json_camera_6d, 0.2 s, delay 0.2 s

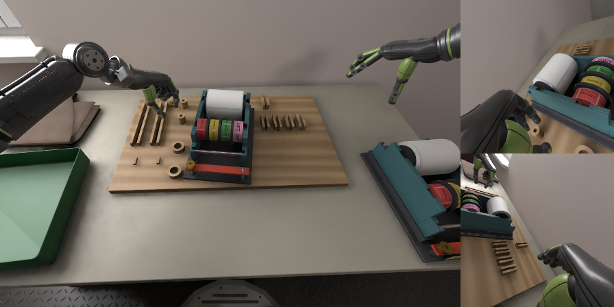R 352 -168 546, -19 56 81, -68 -66 30, 96, tips 15 -12 123, 21 106 124, 4 107 126, -12 107 121, -28 104 102. L -173 -128 621, 20 64 74, -63 66 -40, 19, tips 15 -23 125, 16 -70 125, 6 -43 75, -10 -40 66, -22 -39 60. Base. Head 0 52. Camera 545, 0 -62 -79
{"right": {"position": [0.352, -0.168, 0.546], "rotation": [-0.705, 0.497, -0.505, -0.684, -0.664, 0.301], "gripper": 0.096, "thumb": [0.015, -0.012, 0.123], "index": [0.021, 0.106, 0.124], "middle": [0.004, 0.107, 0.126], "ring": [-0.012, 0.107, 0.121], "little": [-0.028, 0.104, 0.102]}, "left": {"position": [-0.173, -0.128, 0.621], "rotation": [0.749, 0.386, -0.539, -0.632, 0.662, -0.404], "gripper": 0.019, "thumb": [0.015, -0.023, 0.125], "index": [0.016, -0.070, 0.125], "middle": [0.006, -0.043, 0.075], "ring": [-0.010, -0.040, 0.066], "little": [-0.022, -0.039, 0.060]}, "base": [0.000, 0.000, 0.000], "head": [-0.001, 0.900]}

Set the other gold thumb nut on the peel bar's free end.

{"right": {"position": [0.352, -0.168, 0.546], "rotation": [-0.705, 0.497, -0.506, -0.684, -0.664, 0.301], "gripper": 0.096, "thumb": [0.015, -0.013, 0.123], "index": [0.021, 0.106, 0.124], "middle": [0.004, 0.107, 0.125], "ring": [-0.012, 0.106, 0.121], "little": [-0.028, 0.105, 0.102]}, "left": {"position": [-0.186, -0.152, 0.667], "rotation": [0.897, 0.171, -0.408, -0.379, 0.771, -0.511], "gripper": 0.019, "thumb": [0.015, -0.023, 0.125], "index": [0.015, -0.070, 0.125], "middle": [0.006, -0.043, 0.075], "ring": [-0.010, -0.041, 0.066], "little": [-0.021, -0.039, 0.060]}, "base": [0.000, 0.000, 0.000], "head": [-0.001, 0.900]}
